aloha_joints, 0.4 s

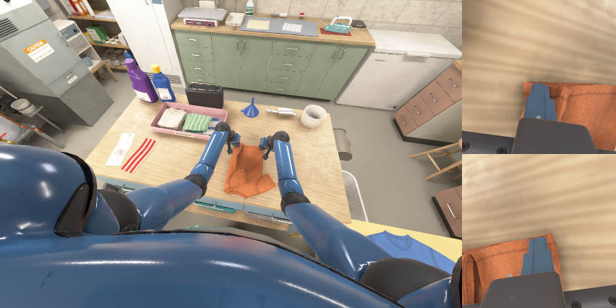R joints -10 27 65 14 -70 11, 658 -58 20, 33 29 -90, 0 -95 -30, 0. L joints -6 25 69 15 -74 7, 648 99 19, 30 -28 -91, 0 -96 30, 0. Torso joints 791. Base. Camera 96 15 803, 52 11 -85, 21 -98 0
[-0.106, 0.432, 1.196, 0.261, -1.293, 0.125, 0.00, -0.182, 0.464, 1.138, 0.241, -1.217, 0.191, 0.00, 0.791, 0.000, 0.000, 0.000]

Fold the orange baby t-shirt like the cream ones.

[-0.110, 0.434, 1.188, 0.260, -1.288, 0.127, 0.00, -0.161, 0.456, 1.145, 0.246, -1.226, 0.170, 0.00, 0.791, 0.000, 0.000, 0.000]
